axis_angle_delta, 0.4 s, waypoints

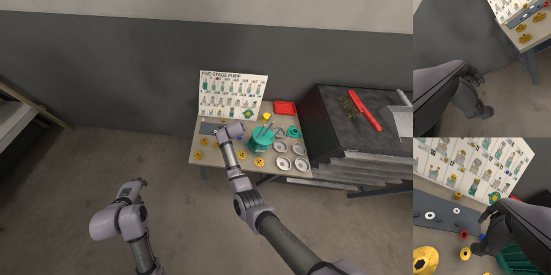R 641 -241 836, 0 0 -100, 81 -59 0, 32, tips 16 12 124, 23 75 126, 5 43 75, -11 40 66, -27 37 60. L 346 262 915, -1 6 -100, -100 2 1, 59, tips 15 -10 125, 24 -84 126, 5 -84 125, -14 -85 122, -36 -84 109. Base. Camera 225 -9 1574, 48 -7 -87, -14 -99 0

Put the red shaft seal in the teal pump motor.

right position: 0.0 0.0 -0.6; rotation: 0.14 -0.61 0.78 0.3; gripper: 2.2; thumb: -0.1 0.6 0.0; index: -0.1 -0.8 0.0; middle: 0.0 0.0 0.0; ring: 0.0 0.0 0.0; little: 0.0 0.0 0.0
left position: 0.0 0.0 0.0; gripper: 6.0; thumb: 0.0 0.0 0.0; index: 0.0 0.0 0.0; middle: 0.0 0.0 0.0; ring: 0.0 0.0 0.0; little: 0.0 0.0 0.0
base: 0.0 0.0 0.0
